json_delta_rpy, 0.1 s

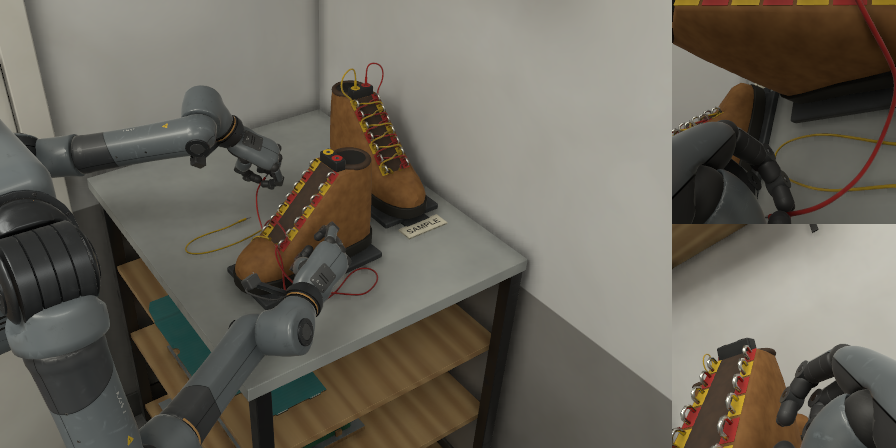R 567 -49 112, 45 84 -31, 80 -23 55, 3, tips 18 33 107, 25 60 109, 6 44 75, -13 40 67. L 627 205 87, 22 31 -92, -73 68 5, 0, tips 16 -38 107, 24 -52 109, 6 -45 64, -13 -42 57. Base. Camera -100 -944 951, 51 64 -58, 78 -62 0

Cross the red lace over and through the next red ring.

{"left": {"position": {"x": -1.5, "y": -3.4, "z": 7.4}, "rotation": {"roll": 2.2, "pitch": 1.3, "yaw": -7.4}}}
